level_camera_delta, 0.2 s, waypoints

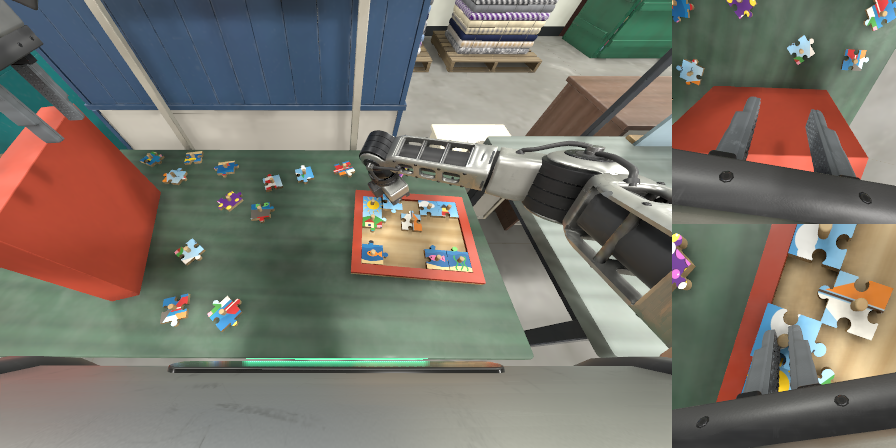R 160 487 402, 36 91 18, 44 0 -90, 10. L -399 190 300, 0 100 0, 7 0 -100, 44. Base. Head 0 57. Camera 534, 0 84 55, 100 0 0

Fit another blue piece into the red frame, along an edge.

R499504499500500500490 L500500500 B500500500
